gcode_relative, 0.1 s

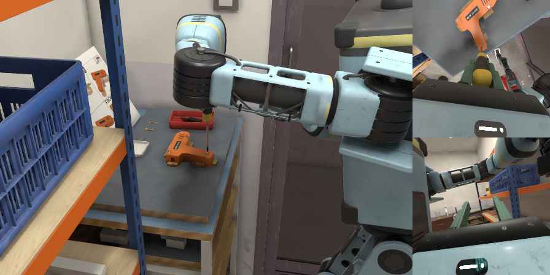R 276 34 1120, 10 90 42, 99 -11 1, 52. L 453 31 1080, -1 0 -100, -58 -81 0, 29. Base. Camera 15 989 1571, 36 -79 -49, -91 -42 0

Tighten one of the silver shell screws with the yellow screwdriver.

T2 G91 G1 X-0.9 Y-1.7 Z0.1 A0.1 B-0.2 C12.4 S0.1
